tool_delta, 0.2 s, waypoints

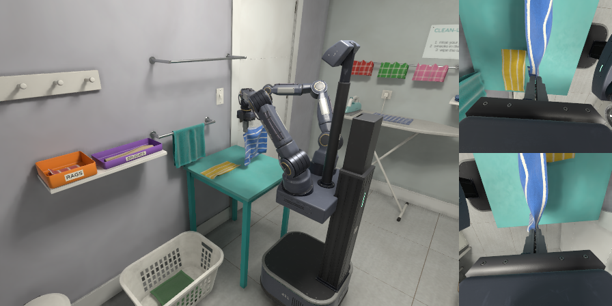R 252 515 1689, 0 100 -1, -73 1 68, 2. L 105 515 1534, 0 100 0, 73 0 -68, 2. Base. Camera 796, 0 40 92, 100 -1 0

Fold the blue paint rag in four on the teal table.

R500500500500500500501 L500500500500500500501 B500500500
